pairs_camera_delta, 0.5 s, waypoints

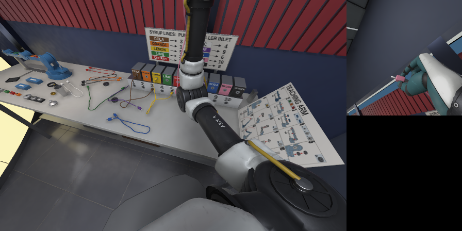R -5 -470 239, -85 -48 24, 50 -87 3, 3, tips 16 33 124, 17 57 125, 7 45 62, -10 44 55, -22 43 50. Base. Head -25 48. Camera 600, 1 -65 -76

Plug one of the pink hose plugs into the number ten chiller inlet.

position x=+0 y=+0 z=+1 rotation rx=-0.3 ry=+0.1 rz=-0.2 grip=-3 thumb thumb_x=+1 thumb_y=+15 thumb_z=-5 index index_x=+2 index_y=-16 index_z=-6 middle middle_x=+0 middle_y=+0 middle_z=+1 ring ring_x=+0 ring_y=+0 ring_z=+0 little little_x=+0 little_y=+0 little_z=+0 | base forward=-17 left=-17 turn_left=-0.7
